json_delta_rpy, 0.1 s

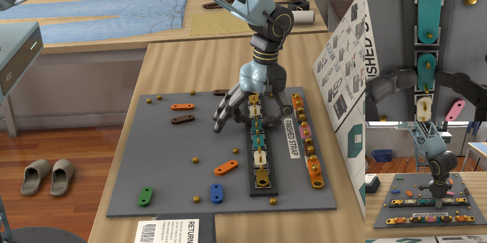R 753 29 787, -14 0 -99, -99 0 14, 25, tips 0 -25 157, 30 99 175, 0 23 161, -30 100 174. Camera 714 -1305 1512, -10 88 -47, 99 6 -9

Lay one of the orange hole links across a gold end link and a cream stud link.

{"arm": {"position": {"x": -1.9, "y": 0.2, "z": 8.7}, "rotation": {"roll": 0.0, "pitch": 0.0, "yaw": -0.5}, "grip": 0.18, "index": {"index_x": 0.0, "index_y": 2.7, "index_z": -1.8}, "ring": {"ring_x": 0.0, "ring_y": 2.2, "ring_z": -1.8}}}
